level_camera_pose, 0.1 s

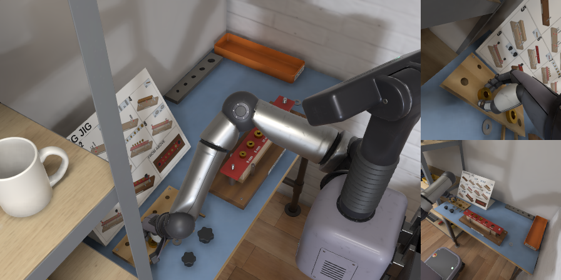R -147 1084 622, 0 100 0, -73 0 68, 26, tips 13 20 105, 20 58 106, 6 58 105, -8 34 56. Base. Camera 1113, 0 74 67, 100 0 0
R463771405500600500427500568026t500500500i500500500m500500500r500500500 B500500500

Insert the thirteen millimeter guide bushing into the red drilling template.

R463771405500600500427500568024t500501499i500497499m500497501
